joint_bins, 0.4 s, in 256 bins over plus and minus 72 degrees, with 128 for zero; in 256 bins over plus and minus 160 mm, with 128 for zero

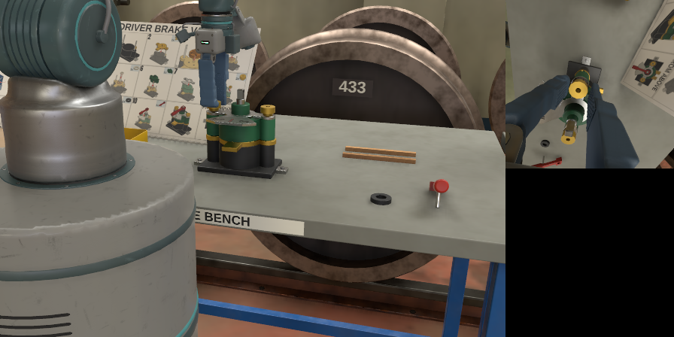R joints 19 28 114 0 38 88, 493 -155 990, 0 0 -100, 96 -29 0, 34. Torso joints 247. Camera -670 -273 1251, 94 3 -33, 4 -100 1

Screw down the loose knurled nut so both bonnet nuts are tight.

125 126 131 127 126 42 97 128
